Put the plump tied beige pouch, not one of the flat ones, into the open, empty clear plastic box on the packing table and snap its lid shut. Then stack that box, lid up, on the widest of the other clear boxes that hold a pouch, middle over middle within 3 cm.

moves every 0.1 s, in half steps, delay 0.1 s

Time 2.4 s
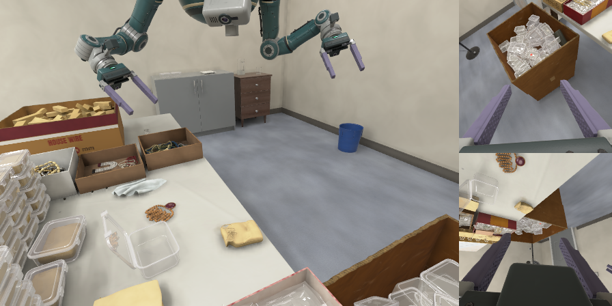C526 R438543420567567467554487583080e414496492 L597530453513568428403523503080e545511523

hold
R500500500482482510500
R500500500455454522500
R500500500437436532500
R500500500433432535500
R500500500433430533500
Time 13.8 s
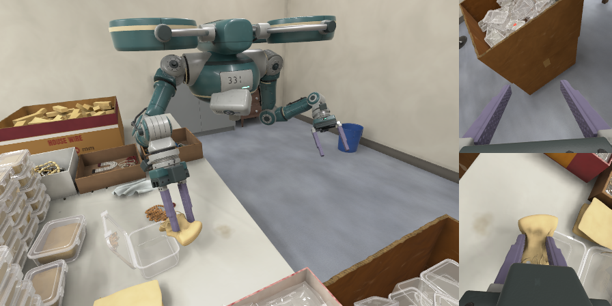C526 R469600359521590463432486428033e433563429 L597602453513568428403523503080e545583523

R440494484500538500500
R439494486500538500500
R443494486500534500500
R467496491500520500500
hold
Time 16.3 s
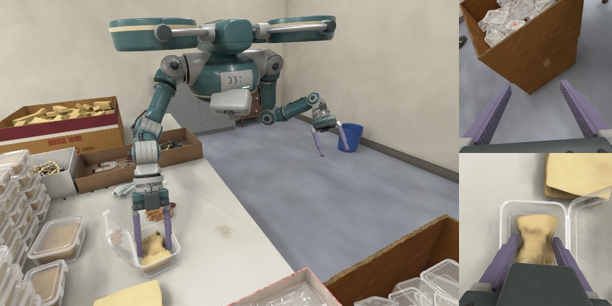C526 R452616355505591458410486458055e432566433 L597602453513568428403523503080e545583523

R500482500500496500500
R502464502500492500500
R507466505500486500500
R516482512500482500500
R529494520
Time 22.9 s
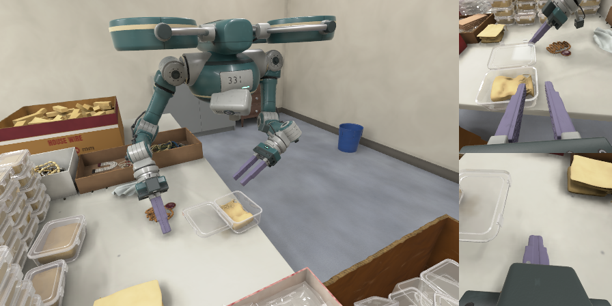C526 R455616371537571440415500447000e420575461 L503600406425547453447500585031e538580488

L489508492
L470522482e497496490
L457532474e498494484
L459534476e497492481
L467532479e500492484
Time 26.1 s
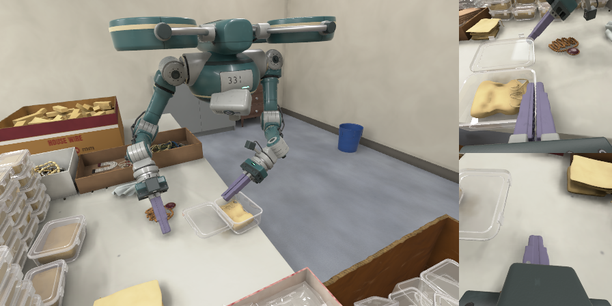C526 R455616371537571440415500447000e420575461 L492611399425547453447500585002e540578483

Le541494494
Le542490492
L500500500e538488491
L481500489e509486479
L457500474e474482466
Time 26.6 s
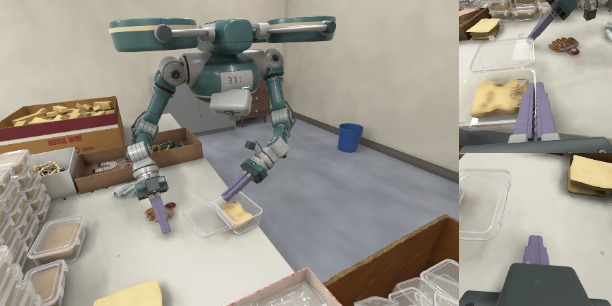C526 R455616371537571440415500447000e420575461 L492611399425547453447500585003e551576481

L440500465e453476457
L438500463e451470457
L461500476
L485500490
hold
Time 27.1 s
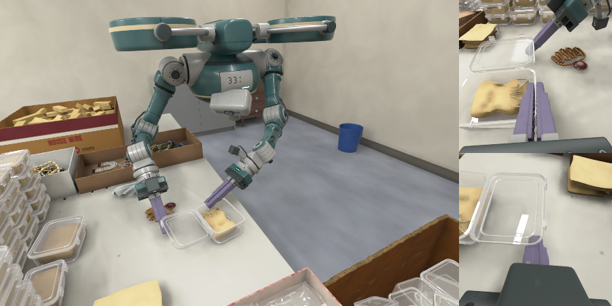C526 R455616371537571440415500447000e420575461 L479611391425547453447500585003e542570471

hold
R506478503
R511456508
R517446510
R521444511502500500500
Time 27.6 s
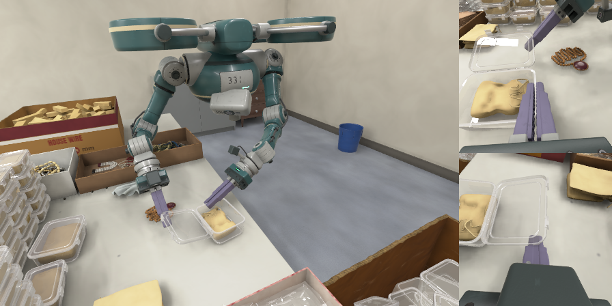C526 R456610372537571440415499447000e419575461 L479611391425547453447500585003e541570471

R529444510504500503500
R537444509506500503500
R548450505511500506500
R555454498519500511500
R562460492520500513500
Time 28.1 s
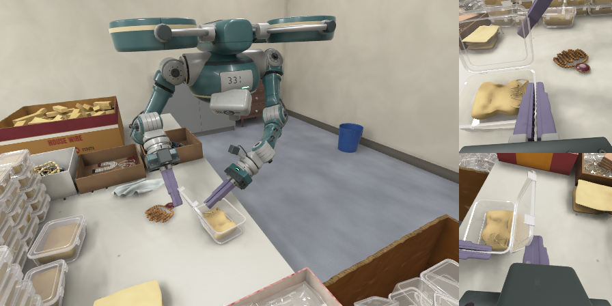C526 R466596375534577445415500447000e420573454 L480610390426546451445500583003e541570471

R566466491521500511500 L498514514503506496506
R572474492521500511500 L497522524
R578480493521502511500 L496526530509512495517
R583492501521502509500 L489530535509514495500
R566512517525502512500
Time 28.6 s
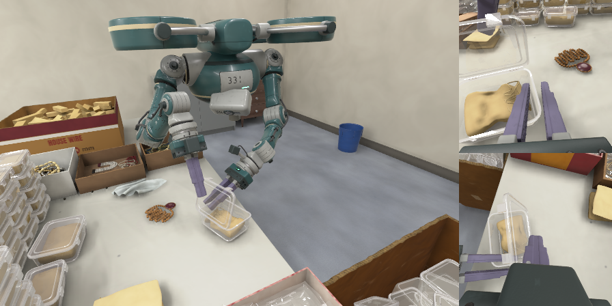C526 R483590374523589462415499447000e435567432 L480611391426547451445500584022e542570471

R537508511513500508500
L500498498
hold
hold
hold
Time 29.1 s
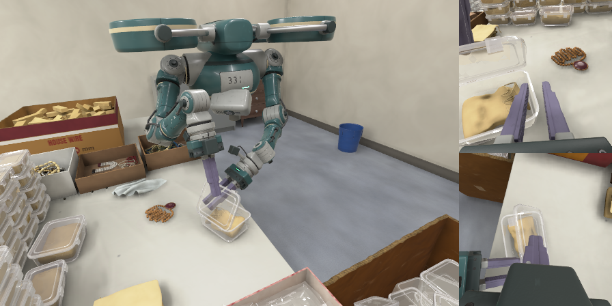C526 R490591376518593469415499447000e445565427 L479611391425547453447500585022e541570471

R506480497502486500500 L511484506
R512464500504474503500e498466471 L526466516
R521470509506468503500e494464473 L548454529
R524488519506470503500e492476483 L567448542500500500540
R519506521504482503500e493490495 L580452551500500500540
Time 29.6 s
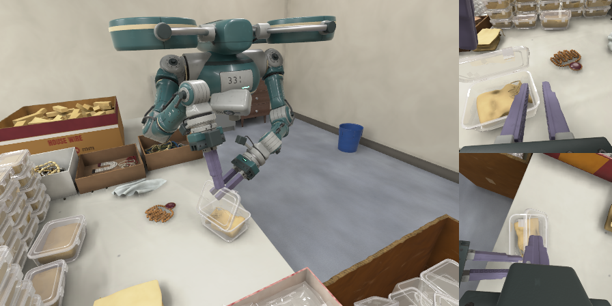C526 R493586377522594476426499432000e444560423 L487603396425547453447501585022e549572475

R514516516e492500501 L587460557500500500540
R518526519500498498500e493508507 L587468557502502502540
R523536523e498516512 L589476557502502502540
R527544526500500500500 L587482555500502502535
R527550526 L582486550
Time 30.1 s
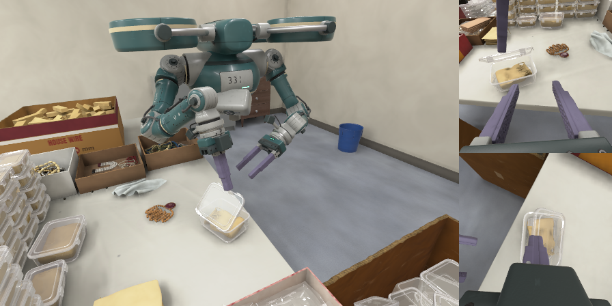C526 R498592383523595477430500428000e443560424 L510594411426547453446500584059e569574490

R519556521 L565492539
R512556514 L545496526500500500500
R505546507 L522498513
R502534502
R500524500
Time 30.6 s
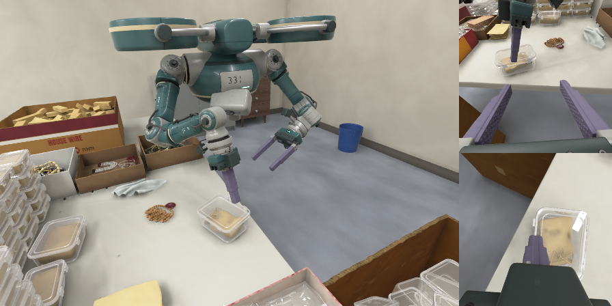C526 R502605387523595478430500428000e444566428 L523592419426547453447500585080e578571501

R500518500 L500500500
R500514500
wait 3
R493496495
R482482485
R463480463
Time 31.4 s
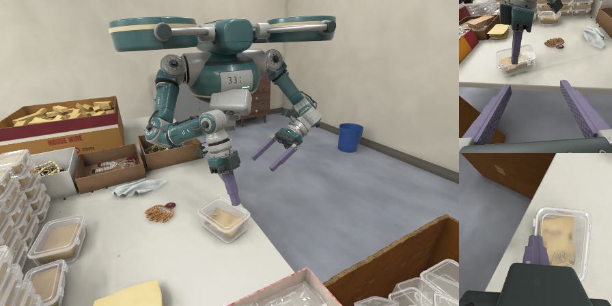C526 R502607387523595478430500428000e443566429 L523592419425547453447500585080e578571501

R445490444
R438496437
R440500441
R459506460
R480512481
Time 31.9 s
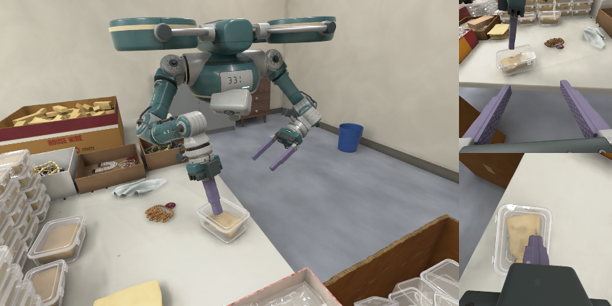C526 R488604373523595478430500428000e438561426 L523592419425547453447500585080e578571501

R495516495
R496516497
R491508491
R484504482
R481506479
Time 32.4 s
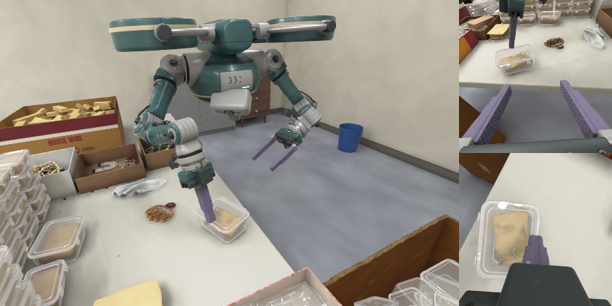C526 R485607370523595478430500428000e437561426 L523592419425547453447500585080e578571501

R480506481
R488506488
hold
hold
hold
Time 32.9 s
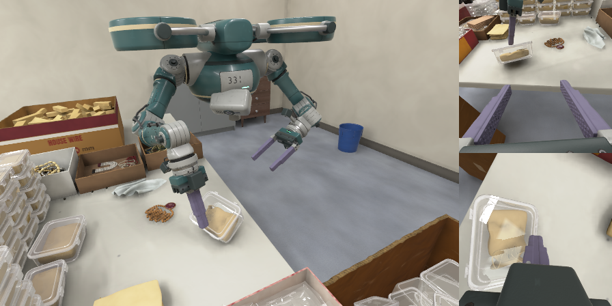C526 R481607366523595477430500428000e436559425 L523592419425547453447500585080e578571501

hold
R496510497
R491516493
R493520493
R498524498
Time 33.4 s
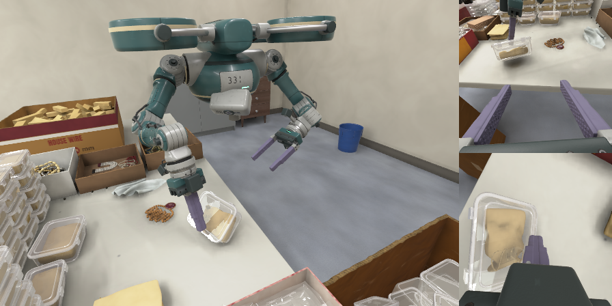C526 R480608364523595477430500428000e436559425 L523592418425547453447500585080e578571501

R500524500
R498522500
R498520500
R500516500
R495500495
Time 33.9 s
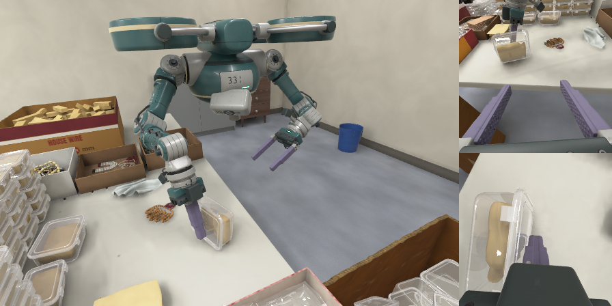C526 R479615364523595478430500428000e437561425 L523592419425547453447500585080e578571501

R489480488
R488446486
R491418491
R497404495
R503410505500500500540
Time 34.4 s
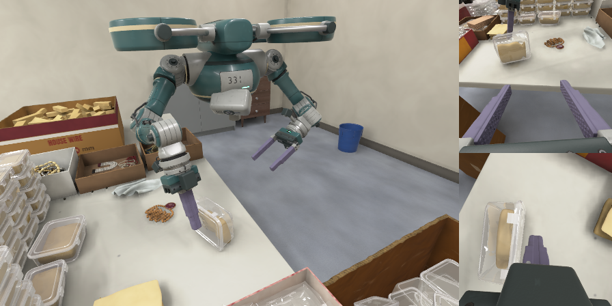C526 R477602362523595477430500428000e436557423 L523592419425547453447500585080e578571501

R520434529500500500540
R535462551502500500540
R535494553502500500540
R526512544502500500540
R515512526500500500540
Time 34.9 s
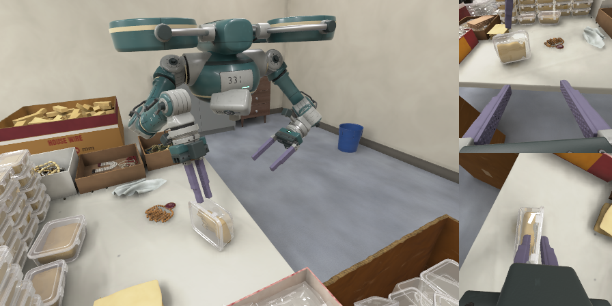C526 R483590371522595477430499429020e435555422 L523592419425547453447500585080e578571501

R505506509500500498540
R500502500502500498540
R500500500502500500537
hold
hold
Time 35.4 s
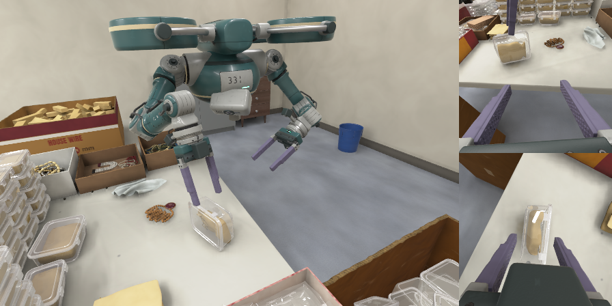C526 R484591373523595477430500429065e435557423 L523592419425547453447500585080e578571501

hold
R500520500500502500500
R500540500
R502542498500502500500
R503530494
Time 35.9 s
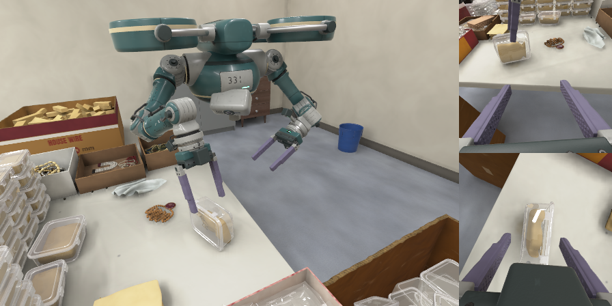C526 R485597373522595478429500429080e435558424 L523592419425547453447500585080e578571501

R503516494
hold
R500502500
R500500500500500500460
R500500500500500500460
R500500500500500500460
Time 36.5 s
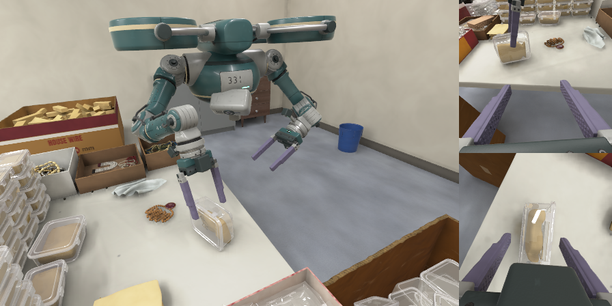C526 R485600373522595477429500430080e436560425 L523592419425547453447500585080e578571501

R500500500500500500460
R500500500500500500460
R500500500500500500460
R500500500500500500460
R500500500500500500490
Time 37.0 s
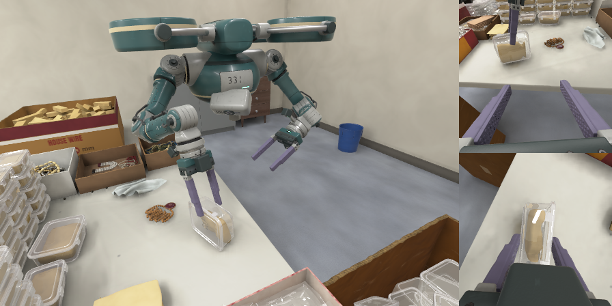C526 R485600373522595477429500430049e436560425 L523592419425547453447500585080e578571501

R500500500500500500490
R500500500500500500490
hold
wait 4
R494478499492504513500
R484458500482508528500
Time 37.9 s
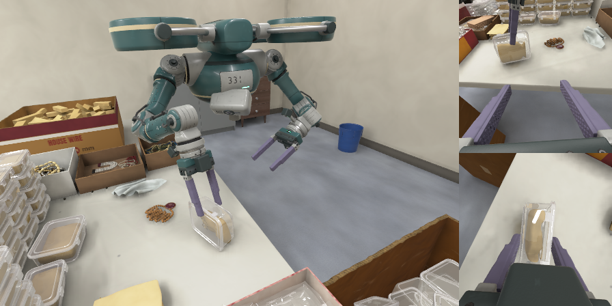C526 R485599373521595477429499430049e436560425 L523592419425547453447500585080e578571501

R464462497479510533500
R444478496481510534500
R434488497481510532500
R432488499481510534500
R432488499481510534500
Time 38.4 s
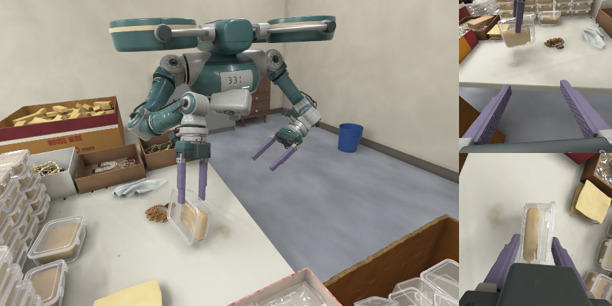C526 R472592372490590458428465440049e434557424 L523592419425547453447500585080e578571501

R434486497481510534500
R432488499481510534500
R432490499481508534500
R430494498481510534500
R432496499481510534500
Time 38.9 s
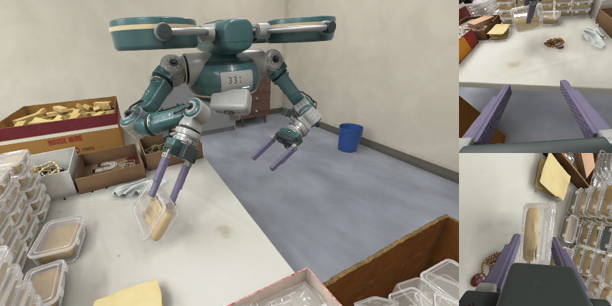C526 R454589371460574445440434455049e428556425 L523592419425547453447500585080e578571501

R430500498481510534500
R428504498481510534500
R430506498481510534500
R430510498481508534500
R428514498481508534500
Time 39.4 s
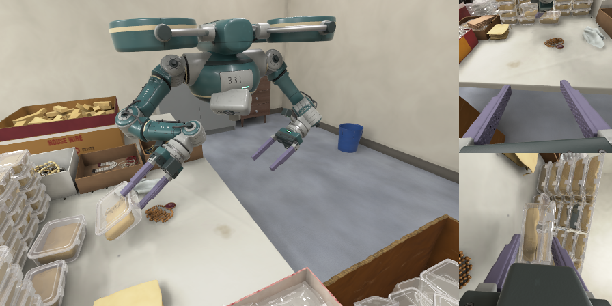C526 R435590371436547439461412474049e423557429 L523592419425547453447500585080e578571501

R426516498481510534500
R428516498481510532500
R430516498481508532500
R427518500481508534500
R433518501482508530500
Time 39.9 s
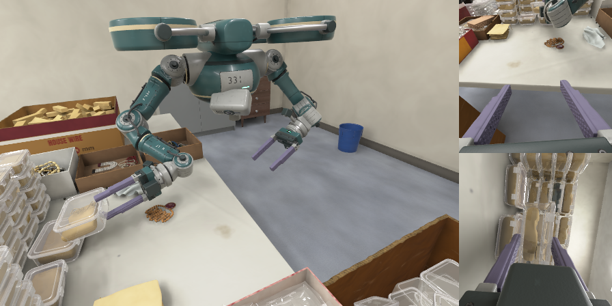C526 R415594370421513440489401493049e421560433 L523592419425547453447500585080e578571501

R460512500489506519500
hold
hold
hold
R484506496
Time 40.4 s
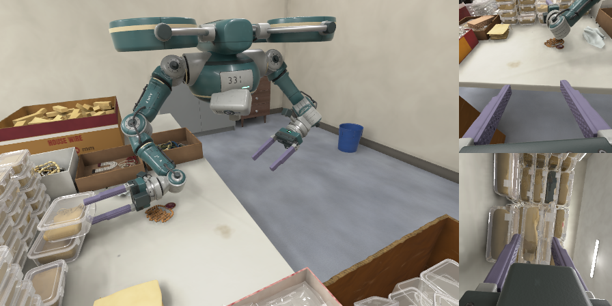C526 R408596370418500442500400500048e423563434 L523592419425547453447500585080e578571501

R473514492
R473516492
R482516496
R490514499
R496512499500500500524
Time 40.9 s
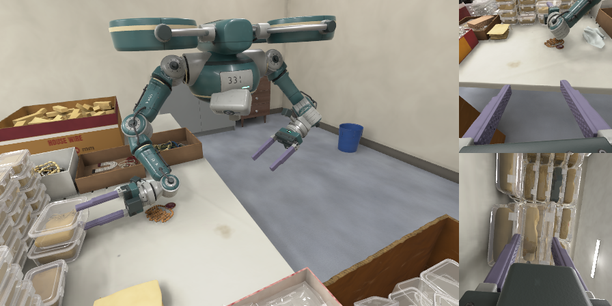C526 R402600368418500442500400500048e423564435 L523592419425547453447500585080e578571501

hold
hold
hold
hold
hold
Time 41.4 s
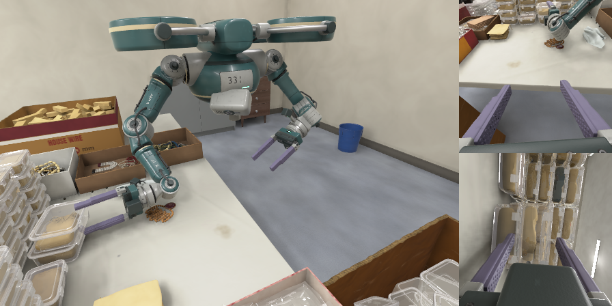C526 R402601368418500442500400500072e424564435 L523592419425547453447500585080e578571501

R504500501
R523498507e507498493
R539494509
R532476500
R509462491
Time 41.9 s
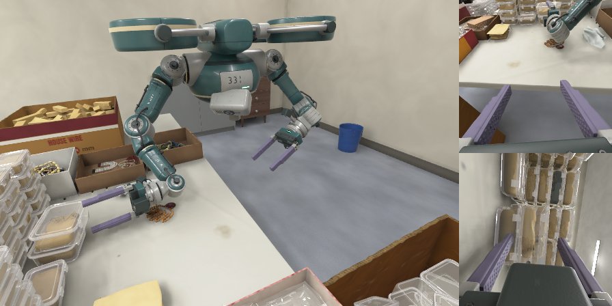C526 R408600370418500442500400499072e425564434 L523592419425547453447500585080e578571501

R488466488
R475482488
R473496492
R475500494
R484500496
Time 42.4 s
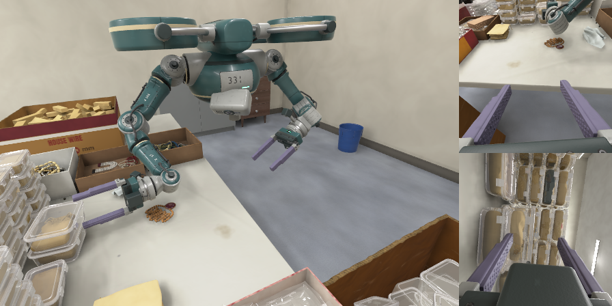C526 R403594367418500442500400500072e422561433 L523592419425547453447500585080e578571501

hold
hold
hold
R525490508498500498508
R546480515497500495500
R550470517491504491500
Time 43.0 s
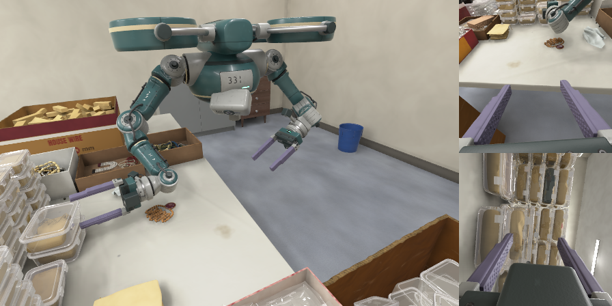C526 R404593367418500442500400500072e421560433 L523592419425547453447500585080e578571501

R540460518484506484500
R536456515483506479500e503512508
R530458514482506481500e510534528
R516474512489506488500e513532526
R503490506e507516511
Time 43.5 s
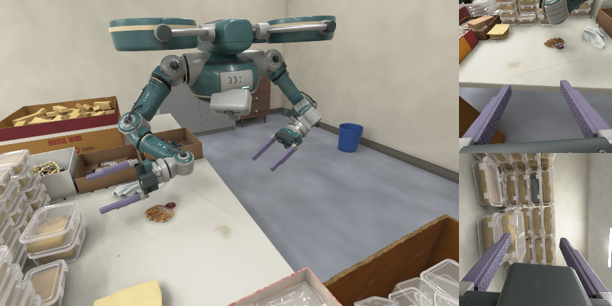C526 R415583371416506445485402512080e422563435 L523592419425547453447500585080e578571501

hold
hold
hold
hold
hold
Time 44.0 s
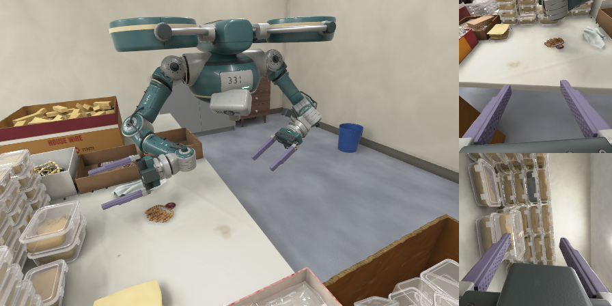C526 R416582372416506447484402514080e423565436 L523592419425547453447500585080e578571501

hold
hold
hold
hold
hold
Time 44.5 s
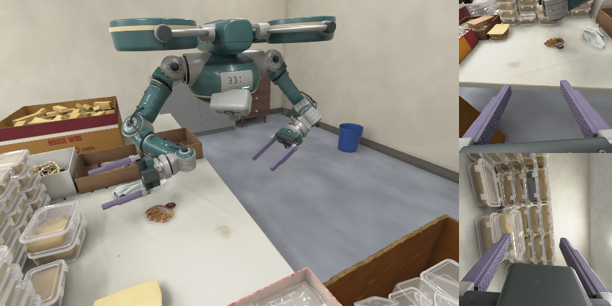C526 R416582372416506447484402514080e423565436 L523592419425547453447500585080e578571501

done
